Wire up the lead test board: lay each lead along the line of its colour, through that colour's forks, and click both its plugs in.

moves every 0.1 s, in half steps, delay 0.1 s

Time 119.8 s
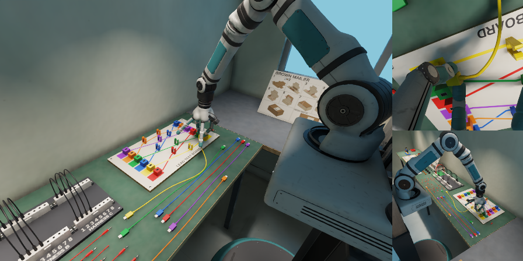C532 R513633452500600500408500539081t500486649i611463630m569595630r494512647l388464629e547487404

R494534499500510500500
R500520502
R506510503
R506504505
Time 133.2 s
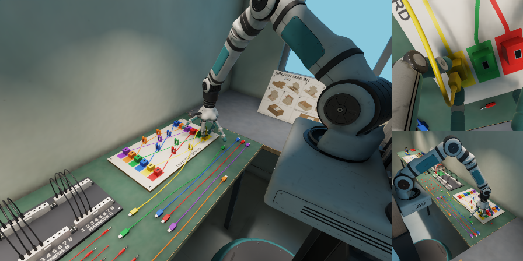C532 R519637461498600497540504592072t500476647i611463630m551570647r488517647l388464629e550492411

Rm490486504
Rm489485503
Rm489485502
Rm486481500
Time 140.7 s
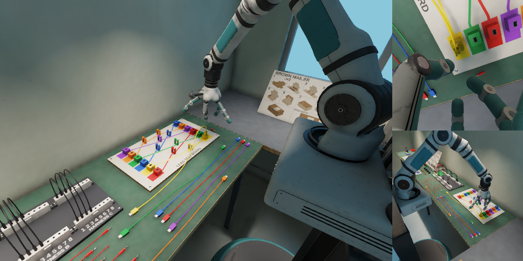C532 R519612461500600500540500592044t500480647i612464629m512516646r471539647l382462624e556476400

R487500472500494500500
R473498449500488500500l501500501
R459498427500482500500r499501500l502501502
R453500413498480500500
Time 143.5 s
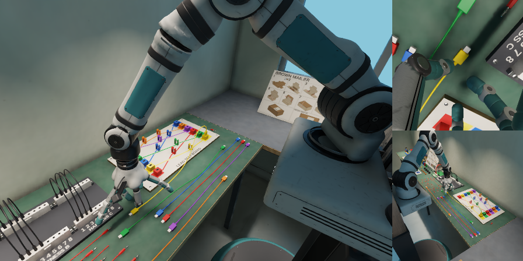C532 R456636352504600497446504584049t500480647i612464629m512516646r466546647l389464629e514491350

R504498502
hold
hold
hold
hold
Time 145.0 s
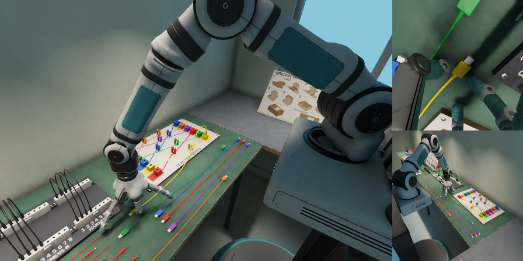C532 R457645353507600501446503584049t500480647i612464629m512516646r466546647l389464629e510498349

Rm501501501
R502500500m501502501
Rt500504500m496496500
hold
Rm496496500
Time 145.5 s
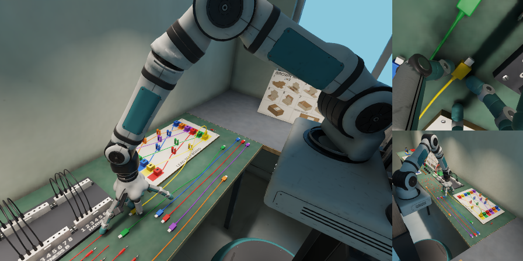C532 R457646353506600501446502584046t500481647i612464629m510514646r466546647l389464629e509498349

Rm497496500
Rm497496499
Rt500502499m497495499
Rt500503498m498495499
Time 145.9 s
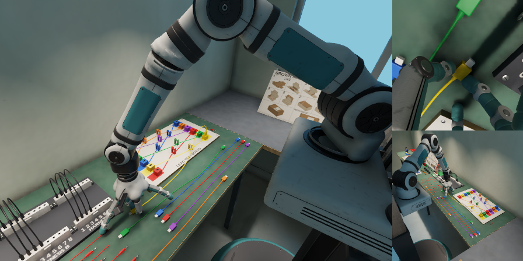C532 R457646353506600501446502584043t500483647i612464629m507511647r466546647l389464629e509498349

Rt500504498m498495499
R504500500t500506497m499495499
Rm499494498
Rt500507497
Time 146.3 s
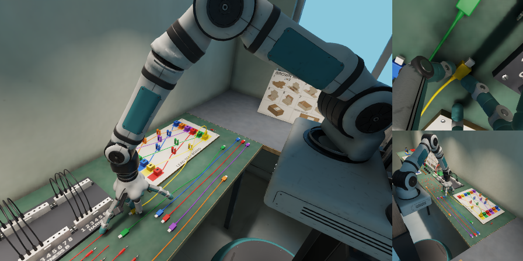C532 R457645353506600501446502584042t500483647i612464629m507510647r466546647l389464629e509498349

Rt500507497m500494497
Rt500507497
Rt500507498m501495497
R504498500m501494497
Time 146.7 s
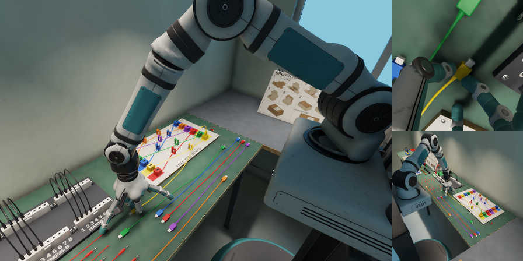C532 R457646353506600501446502584041t500484647i612464629m507511647r466546647l389464629e509498349

R502496500t500506498
R502492500t500504498m500492496
R502486500t500503498m497491496
R502480500t500501497
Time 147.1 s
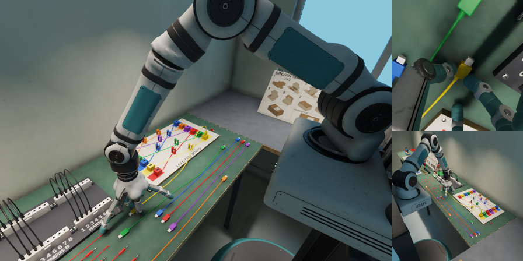C532 R457645353507600501446503584042t500485647i612464629m510511647r466546647l389464629e510498349

R502476500
R502468500
R502462500
R502460500
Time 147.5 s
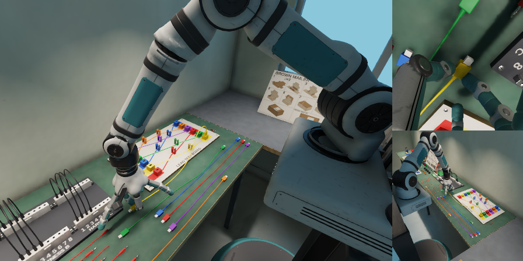C532 R457639353506600501446503584042t500482646i612464629m509509647r466546647l389464629e512494349

R502464500
R502478502
hold
R502498500
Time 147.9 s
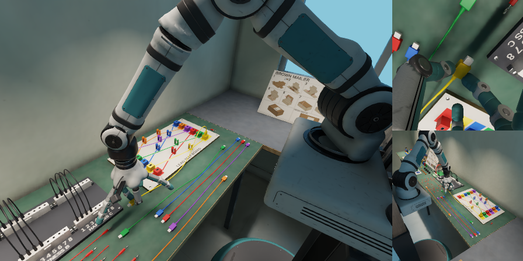C532 R457633353506600501446503584042t500482646i612464629m509509647r466546647l389464629e515489349

hold
hold
hold
R513470507
R527440513500500502500
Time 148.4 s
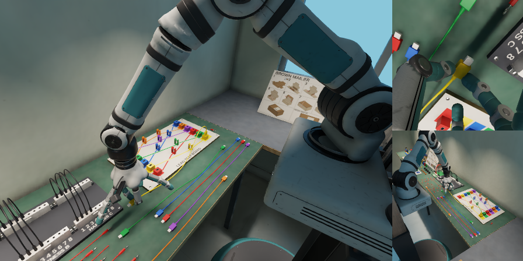C532 R457633353507600501446503584042t500482646i612464629m509509647r466546647l389464629e514489349

R539418516
R542408518500500502500
R544402521500500504500
R544402521
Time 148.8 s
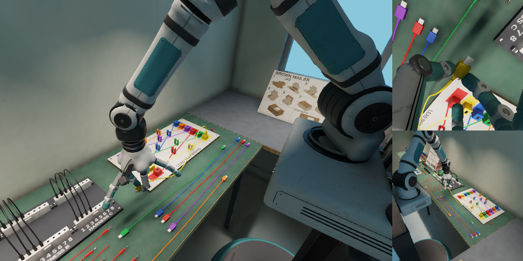C532 R463617356505600501446502584042t500482646i612464629m509509647r466546647l389464629e526476350

R544402519500500502500
R544402521500502502500
R544402521500502502500
R540406518500500502500
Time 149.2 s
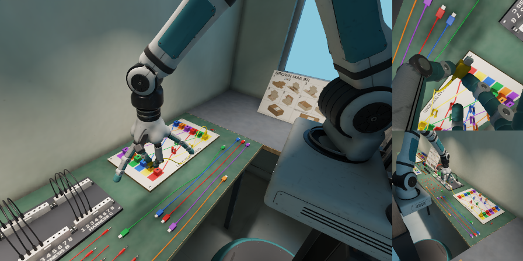C532 R473596360502600501446500584042t500482646i612464629m509509647r466546647l389464629e544462351

R535422516500500502500
R527444511
R515470506
R506490503
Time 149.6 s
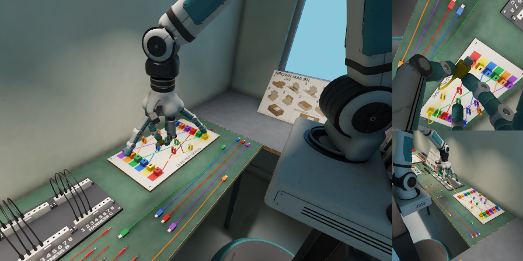C532 R480579363500600500446499584042t500482646i612464629m509509647r466546647l389464629e560455350

hold
hold
R502498502
hold
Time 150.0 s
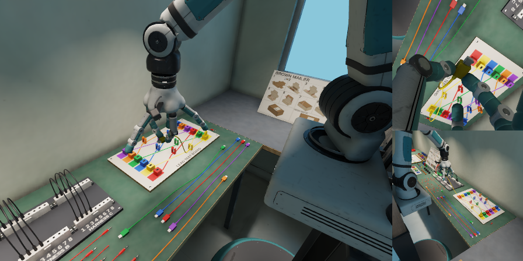C532 R480578363500600500446500584042t500482646i612464629m509509647r466546647l389464629e561454350

hold
hold
hold
hold
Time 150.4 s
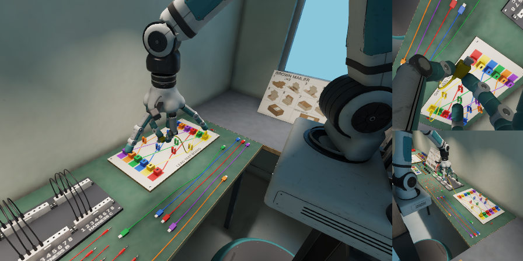C532 R480578364500600500446500584042t500482646i612464629m509509647r466546647l389464629e561454350

hold
hold
R483512508
R466528517
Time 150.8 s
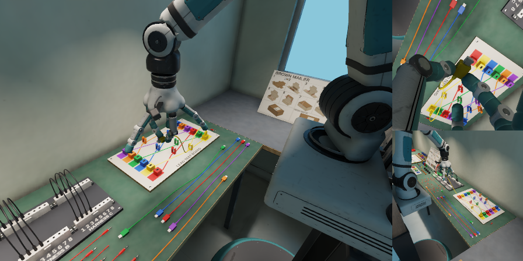C532 R480578364500600501446500584042t500482646i612464629m509509647r466546647l389464629e561454350

R470548513
R487562507
R500570502500500502500
R504570500
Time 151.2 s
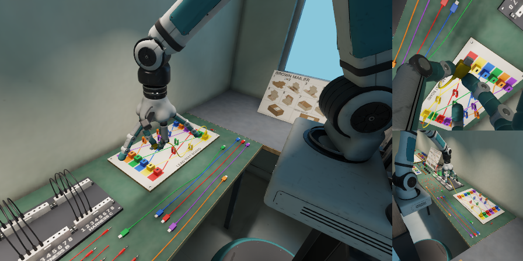C532 R474588366501600500446500584042t500482646i612464629m509509647r466546647l389464629e550459352

R504560500
R504544500
R504522500
hold
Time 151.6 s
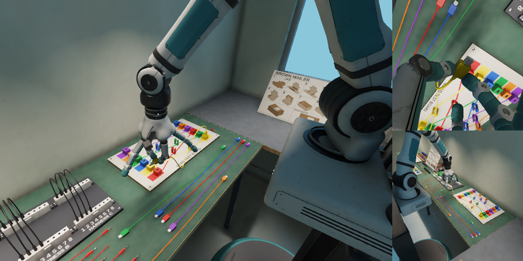C532 R474602366500600500446500584042t500482646i612464629m509509647r466546647l389464629e542463354

hold
hold
R478498516
R453498531
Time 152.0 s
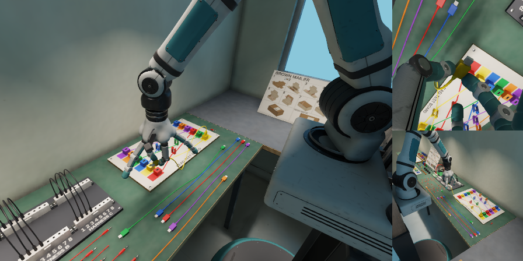C532 R475603366500600500446500584042t500482646i612464629m509509647r466546647l389464629e542464354

R435498546
R426498553
R422500558
R429506561
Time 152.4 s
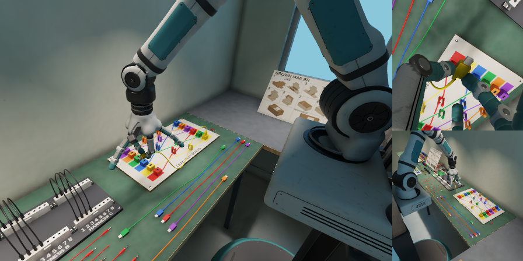C532 R461602375500600500446500584042t500482646i612464629m509509647r466546647l389464629e534470358

R465528563
R505550565
R530566559
R537574550
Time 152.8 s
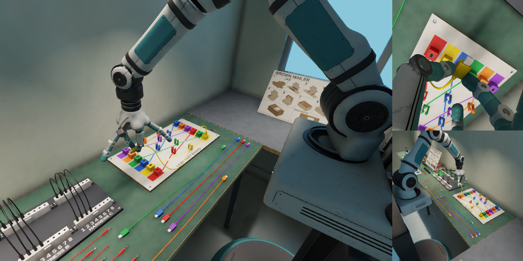C532 R452609389501600500446500584042t500482646i612464629m509509647r466546647l389464629e526479366

R527584529
R513588511500502500500
R504574502
R504554500
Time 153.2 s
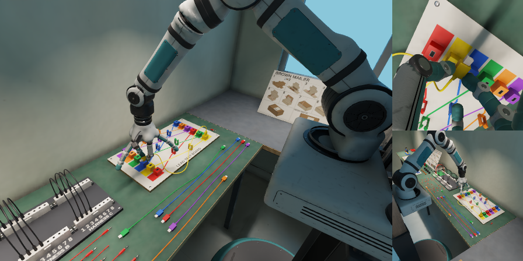C532 R457627396500600500447501585042t500482646i612464629m509509647r466546647l389464629e520488372

R504526500
hold
R502498500
hold
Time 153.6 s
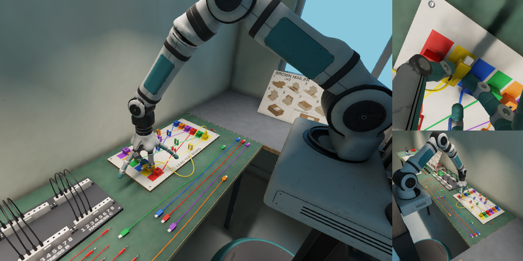C532 R457635396500600500447500585042t500482646i612464629m509509647r466546647l389464629e517493373

Rt500502501m497502500
R500508500500498502500t500504501m496503500
R500518500500496502500t500506501m495503500
R500522500t500506500m496500499
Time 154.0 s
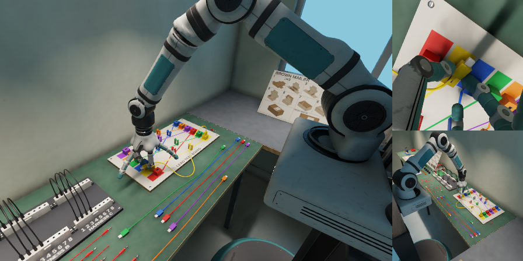C532 R457636396500600500446500584043t500483647i612464629m507511647r466546647l389464629e517493373

R502518500t500505498m499496498
R502512500t500503497m501492497
R504508500
R502506502
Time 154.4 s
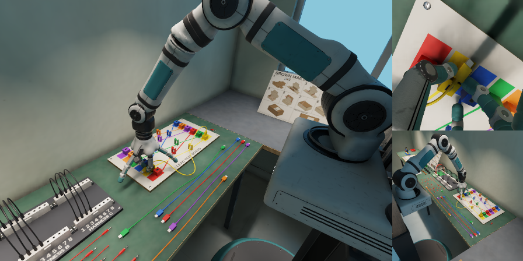C532 R457640396500600500445500584041t500485648i612464629m506513647r466546647l389464629e515496374

R502506500
R504506500
Rt500498499m501496499
Rm502495499
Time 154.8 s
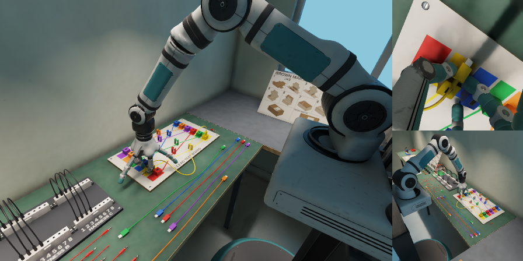C532 R457641396500600500445500584041t500485647i612464629m507512647r466546647l389464629e515497374

Rt500498499m502494499
Rt500500499m501494499
R502498500t500503499m499495499
Rt500506499m496497498
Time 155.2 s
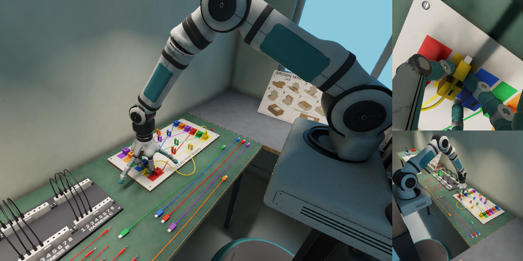C532 R457642396500600500446500584044t500481647i612464629m509508647r466546647l389464629e515497374

hold
R502492502500494500500
R502488502500490500500t500504499m498502499
Rt500505498m498502498
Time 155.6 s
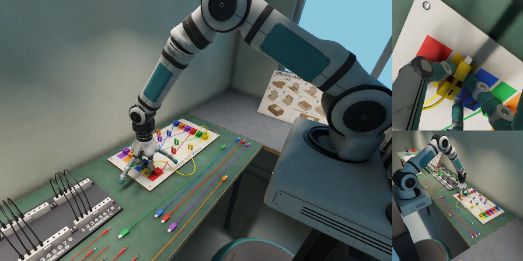C532 R457641396500600500444500583042t500482647i612464629m508510647r466546647l389464629e515497374

R502496500500498500500t500505498m498502498
Rm499498497
Rm499494497
Rt500508499m498490498
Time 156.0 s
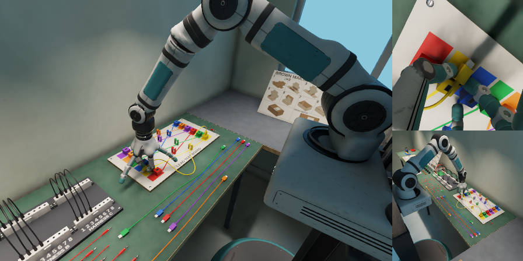C532 R457640396500600500442500581042t500486646i612464629m506514646r466546647l389464629e515496374

Rt500512498m494485491
Rt500513497m495485490
Rt500514496m495485490
Rt500518492m495486491
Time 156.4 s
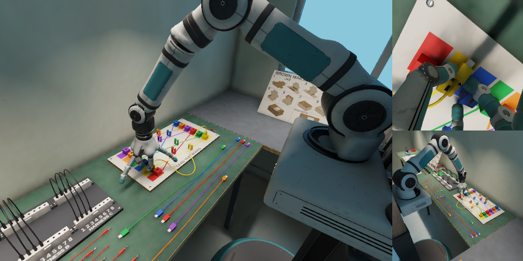C532 R457640396500600500442500581041t500487649i612464629m507512646r466546647l389464629e515496374

Rt500519488
Rt500516488
hold
hold
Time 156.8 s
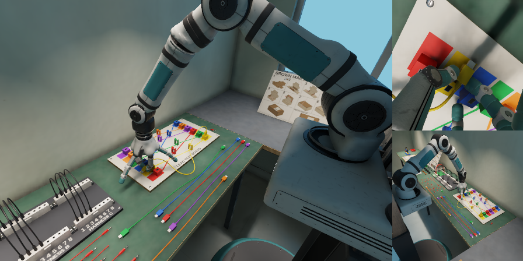C532 R457640396500600500442500581040t500491647i612464629m508516647r466546647l389464629e515496374

hold
hold
hold
R507490493
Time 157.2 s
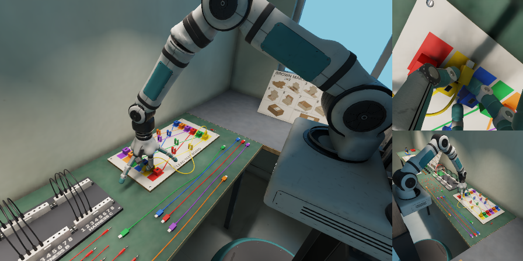C532 R457640396500600500442500581040t500492646i612464629m509516647r466546647l389464629e515496374

R513480489
R514468497
R517462512
R523468529
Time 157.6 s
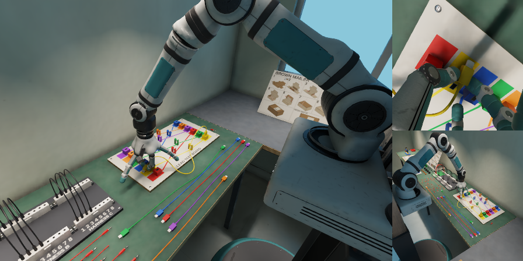C532 R459636395500600500442500581040t500492646i612464629m509516647r466546647l389464629e517493373

R532478540
R534488544
R532498540
R523506531
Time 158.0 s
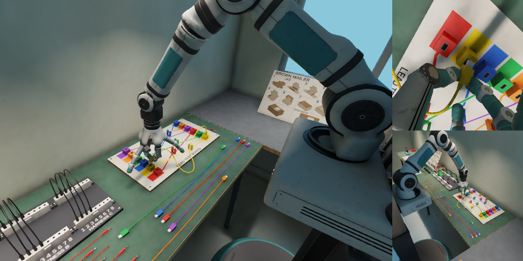C532 R464632402500600500442500581040t500492646i612464629m509516647r466546647l389464629e522488376

R516510520
R509506509
hold
hold
